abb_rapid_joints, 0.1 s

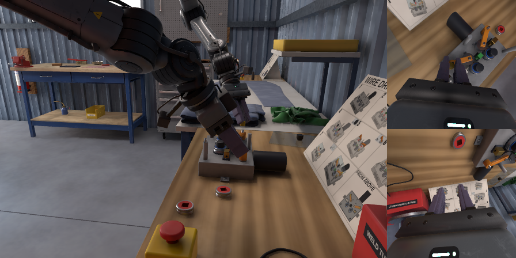R joints -39 39 -9 117 -17 -28 41, 298 -251 157, 53 29 -79, -29 94 16, 34. L joints 9 46 -68 105 -9 -27 -146, 319 92 114, 37 -50 -79, -80 -60 0, 16. Torso joints 715. Base. Camera 291 -775 359, -15 94 -31, 99 16 0
T_ROB_R: MoveAbsJ [-38.8,39.5,-9.4,117.2,-16.6,-28.0,41.4], vmax, fine, tool0;
T_ROB_R: g_MoveTo 33.8;
T_ROB_L: MoveAbsJ [8.7,46.2,-67.8,104.6,-8.5,-27.1,-145.8], vmax, fine, tool0;
T_ROB_L: g_MoveTo 15.7;
Set_torso [714.9];
Set_base [0.0,0.0,0.0];

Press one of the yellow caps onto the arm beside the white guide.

T_ROB_L: MoveAbsJ [7.5,43.8,-68.3,103.5,-4.5,-29.2,-146.8], vmax, fine, tool0;
T_ROB_L: g_MoveTo 0.4;
Set_base [0.1,0.0,0.0];
